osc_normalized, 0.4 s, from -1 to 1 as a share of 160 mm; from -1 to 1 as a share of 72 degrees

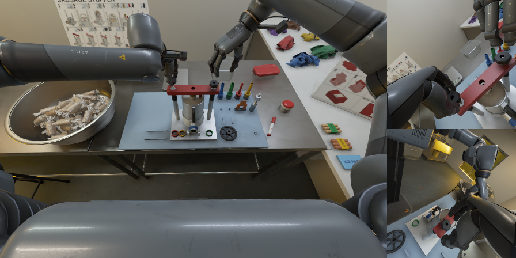R 570 -119 332, 0 0 -100, -33 95 0, 47, tips 17 15 124, 26 79 125, 6 78 124, -13 40 67. L 570 79 298, 0 0 -100, -99 13 0, 27, tips 16 -23 124, 25 -66 125, 6 -67 124, -14 -42 56. Base. Head 0 58. Camera 118 -1 654, 52 0 -85, -1 -100 0

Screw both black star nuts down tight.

[-0.004, 0.121, -0.101, -0.002, 0.000, 0.219, 0.01, 0.000, 0.000, 0.000, 0.000, 0.000, 0.000, 0.000, 0.000, 0.000, 0.000, 0.000, 0.000, -0.009, -0.002, -0.003, 0.000, 0.000, 0.000, 0.74, 0.000, 0.000, 0.000, 0.000, 0.000, 0.000, 0.000, 0.000, 0.000, 0.000, 0.000, 0.000, 0.000, 0.000, 0.000, 0.000, 0.000]
